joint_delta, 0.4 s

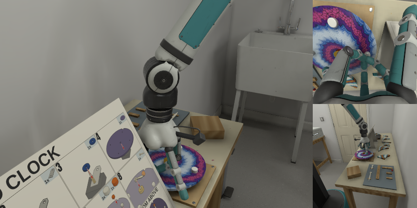R joints -42 54 92 5 32 -5, 482 398 55, 0 6 -100, 73 68 4, 0, tips 0 -6 133, 109 -35 133, 6 5 135, -7 6 134, -109 -35 133. Torso joints 835. Base. Camera 192 906 524, 45 -78 -43, -86 -50 1

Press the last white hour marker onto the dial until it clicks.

R497508498501494502500t500504498i498501502m495496498r504497497l502501501 B500500500
